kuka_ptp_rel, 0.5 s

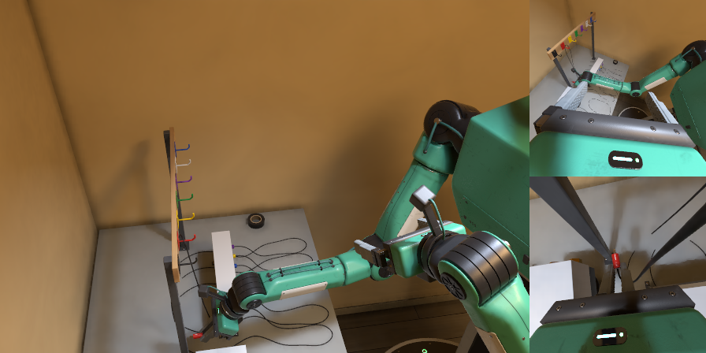R joints 27 -5 10 73 -18 -64 13, 748 -316 140, 53 -22 -82, -35 -94 2, 12. L joints 77 26 -37 101 -68 88 -17, 517 25 714, -15 -81 -56, -99 14 6, 110. Torso joints 804. Camera 983 425 1329, -37 -67 -64, -87 49 0

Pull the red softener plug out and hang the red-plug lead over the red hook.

R: PTP_REL {A1 -0.13, A2 0.10, A3 0.04, A4 -1.25, A5 -0.06, A6 1.30, A7 0.37}
R: GRIP(0.0)
